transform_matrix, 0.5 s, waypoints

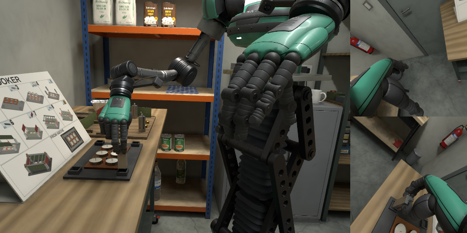R 463 -53 950, 1 0 -100, 48 87 1, 17, tips 15 31 124, 24 62 125, 7 63 126, -10 43 56, -22 42 51. L 392 336 1114, 0 1 -100, -100 1 0, 96, tips 15 12 123, 21 -106 124, 4 -106 125, -13 -107 122, -28 -104 102. Base. Camera 639 547 1191, -48 -85 -24, -87 48 3
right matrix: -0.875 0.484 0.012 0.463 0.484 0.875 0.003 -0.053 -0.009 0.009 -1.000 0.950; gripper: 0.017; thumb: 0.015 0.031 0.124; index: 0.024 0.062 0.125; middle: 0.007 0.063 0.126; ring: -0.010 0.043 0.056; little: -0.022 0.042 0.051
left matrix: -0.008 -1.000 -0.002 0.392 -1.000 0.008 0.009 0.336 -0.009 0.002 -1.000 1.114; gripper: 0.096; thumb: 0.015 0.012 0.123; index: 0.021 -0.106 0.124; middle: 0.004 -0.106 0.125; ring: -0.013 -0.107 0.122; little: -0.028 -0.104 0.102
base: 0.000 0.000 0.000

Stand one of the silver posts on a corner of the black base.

right matrix: -0.870 0.493 0.013 0.463 0.493 0.870 0.004 -0.053 -0.009 0.009 -1.000 0.943; gripper: 0.002; thumb: 0.017 0.048 0.119; index: 0.023 0.053 0.123; middle: 0.006 0.054 0.122; ring: -0.010 0.042 0.056; little: -0.021 0.041 0.051
left matrix: -0.008 -1.000 -0.002 0.393 -1.000 0.008 0.007 0.337 -0.007 0.002 -1.000 1.113
